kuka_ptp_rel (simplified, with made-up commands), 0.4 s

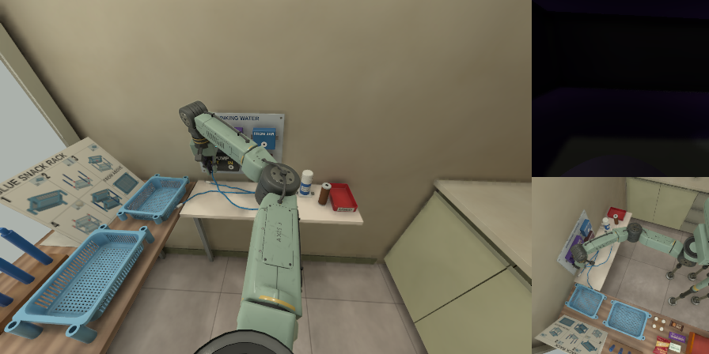R joints 29 93 -74 65 77 -100 52, 898 21 122, 17 -5 -98, -29 -96 0, 9. Torso joints 524. Base. Head -16 38. Camera 238 -23 563, 76 -22 -61, -28 -96 0

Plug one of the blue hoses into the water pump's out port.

PTP_REL {A1 0.28, A2 -0.21, A3 0.44, A4 1.07, A5 0.80, A6 -1.04, A7 0.24}
GRIP(0.0)
